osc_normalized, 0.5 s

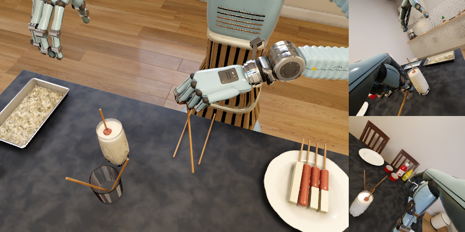R 497 -337 374, 0 0 -100, 100 0 0, 108, tips 16 23 126, 25 155 127, 7 155 127, -11 156 122, -28 156 103. L 481 -58 228, -3 -31 -95, -54 81 -25, 0, tips 19 -80 126, 17 -97 127, 7 -70 80, -10 -63 61, -22 -62 53. Camera 947 61 804, -57 -19 -80, -32 95 0

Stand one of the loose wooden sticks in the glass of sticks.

[0.000, 0.000, 0.000, 0.000, 0.000, 0.000, -1.00, 0.000, 0.000, 0.000, 0.000, 0.000, 0.000, 0.000, 0.000, 0.000, 0.000, 0.000, 0.000, 0.000, 0.000, 0.000, 0.352, -0.484, 0.425, -0.248, 0.433, 0.274, 1.00, 0.000, 0.000, 0.000, 0.000, 0.000, 0.000, 0.000, 0.000, 0.000, 0.000, 0.000, 0.000, 0.000, 0.000, 0.000]
